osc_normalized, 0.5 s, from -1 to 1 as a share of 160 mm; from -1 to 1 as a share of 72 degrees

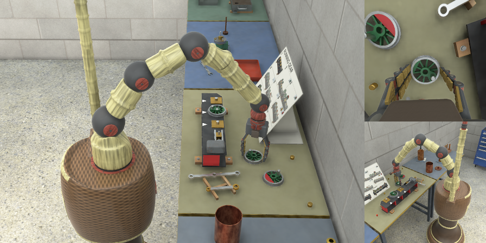R 660 71 23, 0 -1 -100, -90 43 0, 83. Base. Camera 135 -1421 1345, 11 80 -59, 99 -14 -1

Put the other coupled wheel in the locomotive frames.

[0.000, 0.000, 0.023, 0.000, 0.000, 0.000, -0.04, 0.000, 0.000, 0.000]
